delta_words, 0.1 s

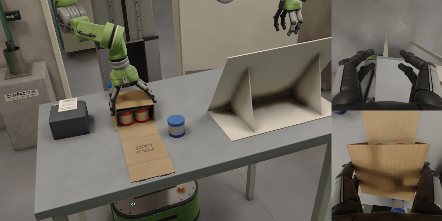R -163 580 1020, 12 99 3, -96 13 -25, 126, tips 19 -76 146, 18 74 146, -18 74 146, -18 -77 146. L 499 496 1443, 0 100 0, 38 0 -92, 57, tips 19 36 146, 18 -36 146, -18 -37 146, -18 37 146. Base. Camera 635, -4 52 86, 100 8 0

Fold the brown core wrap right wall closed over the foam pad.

R left 1 down 2 tipaway 0 close 6t500514505i500489504m500489504r500519506 L right 0 tipaway 0 close 1t500500500i500500500m500499500r500501500 B500500500
